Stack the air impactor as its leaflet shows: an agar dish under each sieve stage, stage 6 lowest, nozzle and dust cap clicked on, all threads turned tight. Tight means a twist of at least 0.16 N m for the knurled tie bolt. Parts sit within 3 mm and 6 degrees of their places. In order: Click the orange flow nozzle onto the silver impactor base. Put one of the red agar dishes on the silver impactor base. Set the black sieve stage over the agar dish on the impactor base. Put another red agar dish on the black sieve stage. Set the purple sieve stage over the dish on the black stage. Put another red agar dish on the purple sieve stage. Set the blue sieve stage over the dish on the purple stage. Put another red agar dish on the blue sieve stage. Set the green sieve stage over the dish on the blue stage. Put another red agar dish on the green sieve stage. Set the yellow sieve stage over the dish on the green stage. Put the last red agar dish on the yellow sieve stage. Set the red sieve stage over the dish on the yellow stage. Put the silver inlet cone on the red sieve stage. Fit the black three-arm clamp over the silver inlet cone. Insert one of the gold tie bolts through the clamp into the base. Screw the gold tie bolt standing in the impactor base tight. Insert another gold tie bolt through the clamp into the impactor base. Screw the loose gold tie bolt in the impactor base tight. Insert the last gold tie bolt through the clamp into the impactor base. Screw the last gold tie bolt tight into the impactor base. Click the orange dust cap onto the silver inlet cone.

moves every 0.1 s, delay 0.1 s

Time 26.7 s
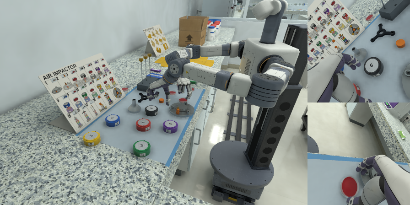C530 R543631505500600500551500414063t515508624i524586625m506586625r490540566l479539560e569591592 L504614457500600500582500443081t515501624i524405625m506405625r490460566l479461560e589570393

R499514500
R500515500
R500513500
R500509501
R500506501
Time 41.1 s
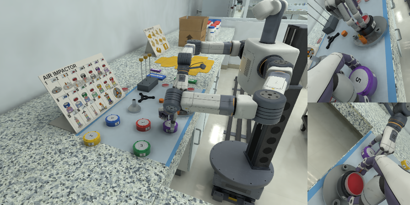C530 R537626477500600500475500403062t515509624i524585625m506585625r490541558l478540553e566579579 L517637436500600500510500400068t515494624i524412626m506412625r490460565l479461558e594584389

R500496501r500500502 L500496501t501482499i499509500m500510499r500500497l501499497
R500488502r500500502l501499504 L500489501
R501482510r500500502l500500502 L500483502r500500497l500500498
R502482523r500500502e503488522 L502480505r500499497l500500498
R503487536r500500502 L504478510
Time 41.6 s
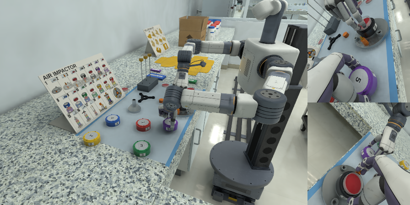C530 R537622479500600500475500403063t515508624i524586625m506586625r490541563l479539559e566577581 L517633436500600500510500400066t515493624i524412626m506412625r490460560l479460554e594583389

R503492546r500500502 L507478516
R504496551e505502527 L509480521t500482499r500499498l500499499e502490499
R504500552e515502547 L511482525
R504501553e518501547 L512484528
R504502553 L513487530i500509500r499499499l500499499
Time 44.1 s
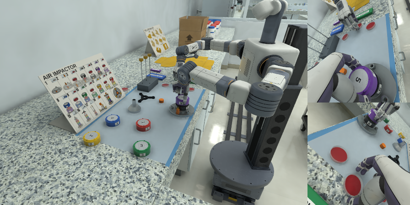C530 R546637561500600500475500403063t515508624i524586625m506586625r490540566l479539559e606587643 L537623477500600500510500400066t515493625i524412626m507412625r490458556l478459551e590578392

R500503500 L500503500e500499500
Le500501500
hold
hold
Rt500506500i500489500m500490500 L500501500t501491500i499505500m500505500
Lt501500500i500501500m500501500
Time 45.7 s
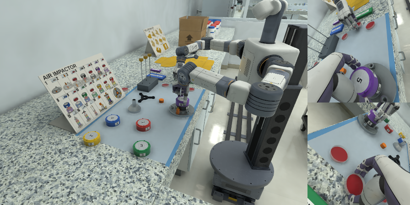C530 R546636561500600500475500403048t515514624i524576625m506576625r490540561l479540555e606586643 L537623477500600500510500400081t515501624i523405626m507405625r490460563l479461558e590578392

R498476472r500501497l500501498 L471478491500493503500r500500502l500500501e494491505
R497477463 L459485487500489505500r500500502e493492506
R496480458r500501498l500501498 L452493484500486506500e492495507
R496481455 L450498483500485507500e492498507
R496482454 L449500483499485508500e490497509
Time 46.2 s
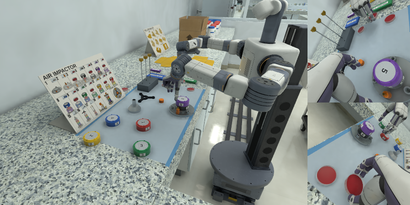C530 R544624546500600500475500403047t515513624i524576625m506576625r490541557l478541552e595582635 L520613472494600500525501403081t515501624i523405626m507405625r490460566l478461560e587574394

R496484454r499501499l500501499 L449502484499485508500
R496486454 L449504484498485507500
R496487453 L449506484498485507500
R496488452e477488462 L449507485497484507500
R496489452e479488460 L449508485497484508500
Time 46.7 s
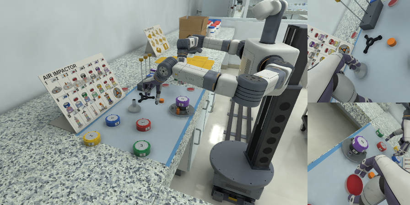C530 R541616521500600500475500403047t515513624i524576625m506576625r490542556l478542551e580577618 L493615464482598495550504414081t515501624i523405626m507405625r490460566l478461560e580574401

R496489452e481490458 L449509485497485508500
R496491452e483492456 L450511484496485507500
R496492452e486491456 L449512485496485507500
R497494454e489493457 L450514486496485507500
R497496457e492494460 L454516487495485506500
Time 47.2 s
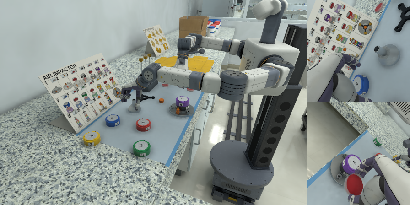C530 R538611496500600500476500403047t515513624i524576625m506576625r490542556l478542551e570571596 L465619456474595483571507430081t515501624i523405626m507405625r490460566l478461560e569575415

R497499462 L459517489495484506500
R497503470 L469516492495486506500
R498507480 L480516495496490505500
R499507489 L489511497497493503500
L495507500
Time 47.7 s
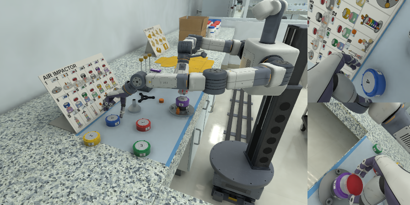C530 R536611478500600500475500403047t515513624i524576625m506576625r490542556l478542551e567571579 L447627450471591470586510449081t515501624i523405626m507405625r490460566l478461560e561580436

hold
L500500500
hold
R501504499 L500504499
R501511499 L500512499
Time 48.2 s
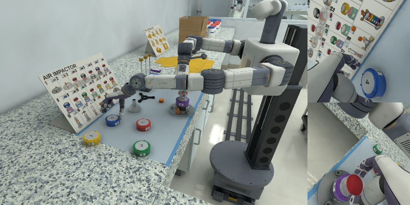C530 R536612477500600500475500403047t515513624i524576625m506576625r490542556l478542551e567571578 L446629450471590468587510452081t515501624i523405626m507405625r490460566l478461560e560581438

R500515499 L500517499
R500514499 L500517500
R500510500 L500513500
R500507500 L500508500
R500504500 L500505500
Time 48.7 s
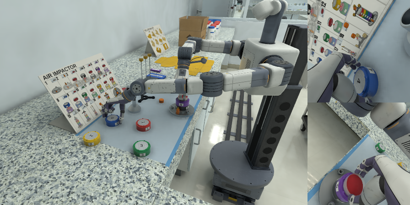C530 R537618476500600500475500403047t515513624i524576625m506576625r490542556l478542551e566574578 L446636450471590468587510452081t515501624i523405626m507405625r490460566l478461560e560585439

R500503500
R500502500
hold
hold
Rt500509499i499495499m500496499 Lt500490500i500510500m500510500
Rt501500500i500499500m500499500 Lt500495500i500502500m500502500
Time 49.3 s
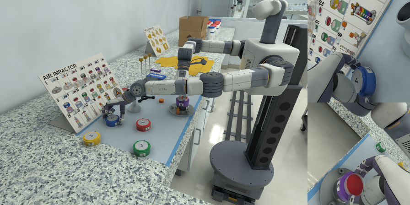C530 R537619476500600500475500403048t515513624i524576625m506576625r490542556l478542551e566575578 L446637450471590468587510452081t515501624i523406626m507405625r490460566l478461560e560586439

Rt500498500i500502500m500502500 Li500502500m500503500
Rt500496500i500504500m500504500 Lt500499500i500501500m500501500
Rt500494500i500509500m500509500r500499502l500499501 Lt500491500i500505500m500506499r500499498l500500498
Rm500508500r501497503l501497503 Lt500484500i500508500m499509499r500500497l501500497
Rt500499500m500505500r500499506l500499504 Lt501483499i500508500m499509499r500500497
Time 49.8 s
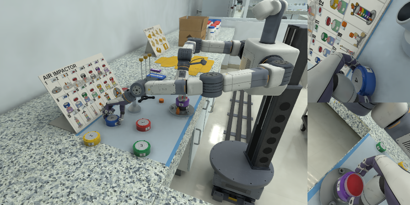C530 R537620476500600500475500403060t515508624i524583625m506583625r490541557l478541551e566575578 L446637450471590468587510452069t515495624i523411626m507411625r490460565l478461559e560586439

Ri499501500r500500504l501499503 Lt501482499i499509500m500510499r500500497l501499497
R500495500r500499503l500501504 L501495500i499509500r500500497
R500487501r500500502l501499504 L502487501500501500500r500500497l500500498
R499481507r500500502l501499504 L508479502500504500500r500500497l500500498e506483479
R496478517r500500502 L519474505500509500500e513478463
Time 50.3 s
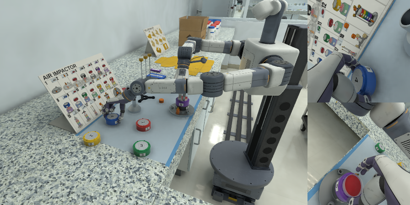C530 R537616477500600500475500403063t515508624i523586625m506586625r490540563l479540558e566574578 L446634450471590468586510451067t515494625i523412626m506412625r490460560l479460555e560585438

R493480528r500500502l500500501 L531473508500514500500r500499497l500499498e520480450
R491486538r500500502e505495531 L541476512500518500500e526483447
R489494546e507499537 L547478514500519500500e529486450
R488499550 L549480515501520500500r500499499l500499499e530490456
R489504549 L550482516501519499500
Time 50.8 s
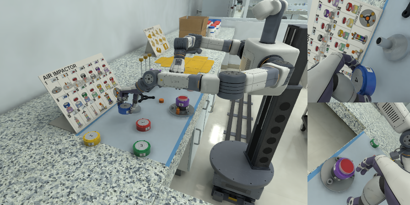C530 R532609495500600500475500403063t515508624i523586625m506586625r490540566l479539560e569571591 L465621455462590477569510429067t516494625i523412626m506412625r490459557l478459552e570575414

R488506549 L550485516501519499500
R488508548 L550486515500520499500r499499499l500500499
R488510548e513509531 L551487515500520499500
R488512547e514507529 L551488516500520499500
R489513548 L552489516501520499500e523500481
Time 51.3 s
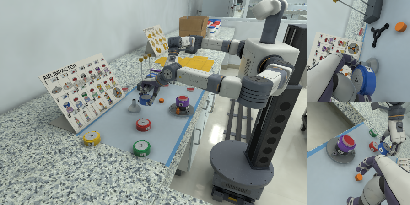C530 R527613521500600500475500403063t515508624i523586625m506586625r490540566l479539560e575576610 L491614463457590491540510409067t516494625i523412626m506412625r490458556l478458551e584574397

R489515548 L551491515501519499500e522501483
R488515547 L551491516500519499500e522501484
R489517545 L551493516500520499500e520503486
R489519545 L551494516500520499500e517503489
R490519540 L547498514501520499500e513504492
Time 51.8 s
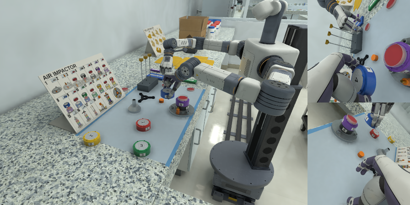C530 R522621546500600500475500403063t515508624i523586625m506586625r490540566l479539560e584582623 L519610471457590506507510401067t516494625i523412626m506412625r490458556l478458551e595574388

R492519534 L541501513501520499500
R493517526 L533505510500518500500
R496516516 L522509507500513500500
R497511508 L512508503500508499500
R499505503 L505504501500504499500
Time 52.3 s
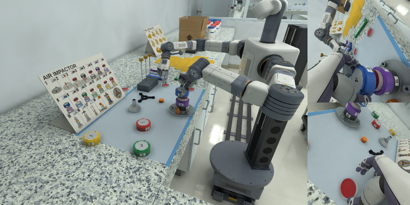C530 R519630560500600500475500403063t515508624i523586625m506586625r490540566l479539560e589586629 L536612477460590518478510403067t516494625i524412626m506412625r490458556l478458551e601577384

R500501501
hold
hold
R501507500 L500507501
R501513501 L500513501t499483499r500499500
R501515501 L500514501
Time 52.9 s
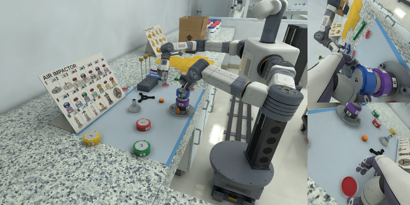C530 R519632561500600500475500403063t515508624i523586625m506586625r490540566l479539560e589587629 L537613477461590519476510403067t516494625i523412626m506412625r490458556l478458551e601578385

R500512501 L500511500
R500510500 L500507500
R500506500 L500505500
R500503499 L500503500
R500501500 L500503500
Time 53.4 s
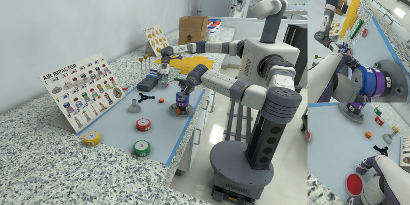C530 R519638561500600500475500403063t515508624i523586625m506586625r490540566l479539560e590590629 L537619477461590519476510403067t514494624i523412626m507412625r490457556l478458551e601579384

hold
hold
hold
Rt500506500i500490500m500490500 Lt501491500i500504500m500505500
Lt501500500i500501500m500501500
Ri500495500m500495500 Lt500502500i500498500m500498500
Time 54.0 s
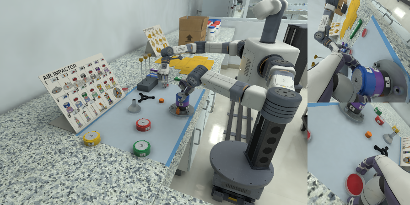C530 R519638561500600500475500403060t515509624i523583625m506584625r490540566l479539560e590591629 L537619477461590519476510403067t514494624i524412626m506412625r490457556l478458551e601580384

Rt500500501i500497500m500497500 Lt500504500i500496500m500496500
Rt500506500r500501499 Lt500506500i500493500m500493500r500501502l500501501
Rt501513499i500494499m500494499r500500497l501500497 Li500495500r500500504l501503503
Rt501519497i499492499m500493498 Lm500497500r500501504l501502505
Rr500500497 Lt501500500r500503504
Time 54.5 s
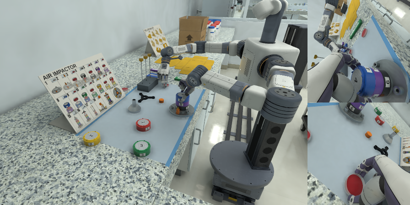C530 R519638561500600500475500403049t515513625i524577625m506577625r490540565l479539559e590591629 L537619477461590519476510403081t514501624i524406626m507405625r490458558l478460552e601580384

R500496499t501519497i499490498m500490497r500500497l501500497 L500495500r500502504
R500488499t501518497i499489498r500500497 L500487500r500501505l500499503
R502481494m500490498r500500497 L498478497500499500500
R504477486m500491498r500501497l500500498 L495471493500497499500l500500502e500489501
R506477477 L489471483499492497500r500500501e503487499
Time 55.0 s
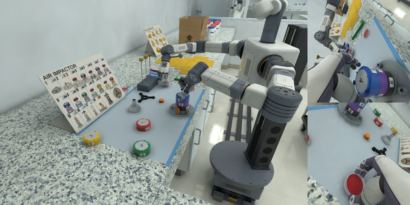C530 R519634560500600500475500403047t515514624i524576625m506576625r490540560l479539554e589589629 L536614477461590519476510403081t515501624i524405626m507405625r490460565l478460558e601578384

R507476469 L481477471498487496500l501500501
R508478463t502518497r499501498l500501498e487485486 L475487463498484495500l501500501
R509479461 L473495459499482494500e503497499
R510480459 L472500458499482494500e504497498
R510481459r500502499l500501499 L473503458499482494500e502497499
